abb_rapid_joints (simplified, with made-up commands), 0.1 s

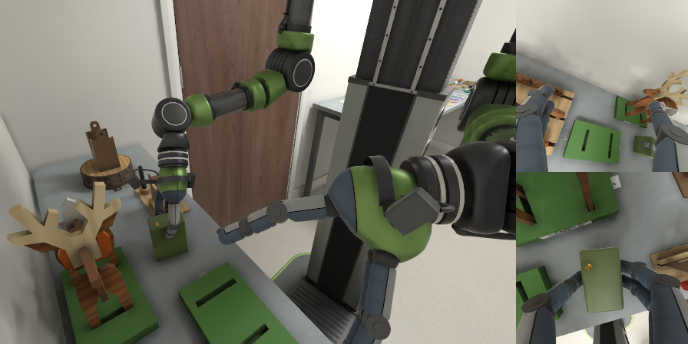R joints 11 -3 87 39 -68 87, 497 -245 886, 20 -10 -97, -38 -93 2, 41, tips 0 -29 145, 12 29 147, -12 29 147. L joints 6 -6 106 72 -66 64, 585 123 1095, 72 -31 -62, -3 -91 42, 126, tips 0 75 145, 12 -74 147, -12 -74 147. Torso joints 816. Base. Camera 715 191 1312, -66 -54 -52, -65 76 5
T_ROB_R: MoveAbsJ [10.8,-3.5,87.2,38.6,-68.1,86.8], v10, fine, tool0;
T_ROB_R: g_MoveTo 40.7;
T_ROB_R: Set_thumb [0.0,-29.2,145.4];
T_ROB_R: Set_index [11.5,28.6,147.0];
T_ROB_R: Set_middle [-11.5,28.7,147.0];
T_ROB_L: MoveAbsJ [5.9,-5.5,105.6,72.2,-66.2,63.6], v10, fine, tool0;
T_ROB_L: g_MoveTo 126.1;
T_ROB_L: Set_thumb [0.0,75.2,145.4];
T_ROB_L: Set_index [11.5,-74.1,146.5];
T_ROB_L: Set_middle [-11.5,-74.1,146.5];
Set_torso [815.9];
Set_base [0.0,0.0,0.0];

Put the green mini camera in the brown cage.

T_ROB_R: MoveAbsJ [11.4,-4.0,88.7,38.8,-68.5,87.3], v60, fine, tool0;
T_ROB_R: g_MoveTo 24.9;
T_ROB_R: Set_thumb [0.0,-2.2,134.9];
T_ROB_R: Set_index [11.5,6.6,140.0];
T_ROB_R: Set_middle [-11.5,6.7,140.0];
T_ROB_L: MoveAbsJ [5.9,-5.6,105.7,72.2,-66.2,63.6], v10, fine, tool0;
Set_base [0.1,0.1,0.0];
